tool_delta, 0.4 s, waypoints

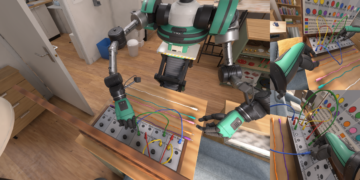R -53 531 274, 12 98 -13, 31 -17 -94, 8, tips 15 31 124, 16 63 125, 6 44 74, -10 40 66, -22 39 59. L 237 497 245, -57 70 44, 53 -10 84, 7, tips 15 -31 124, 15 -63 126, 6 -43 74, -10 -40 66, -22 -39 59. Base. Camera 635, -6 73 68, 100 8 0

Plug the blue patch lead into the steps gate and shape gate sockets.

R506497499501479474501t500499500i500500500m500500500r500500499l500500500 L501502499502508485501t500500500i499501500m500500500r500500500l500500500 B500500500
